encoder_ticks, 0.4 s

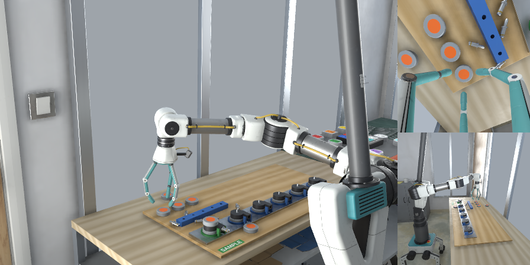R joints 114 -7 -91 59 101 -91 -59, 698 174 66, 3 4 -100, -58 81 2, 61, tips 0 -37 199, 32 19 199, -32 18 199. Torso joints 195. Base. Camera -555 967 742, 77 -58 -28, -60 -80 1
3344,1966,1013,2717,3192,1011,1374,61,0,-37,199,32,19,199,-32,18,199,195,0,0,2048

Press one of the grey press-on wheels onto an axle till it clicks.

3329,1963,994,2735,3167,1026,1391,62,0,-37,199,32,18,199,-32,18,199,195,0,0,2048
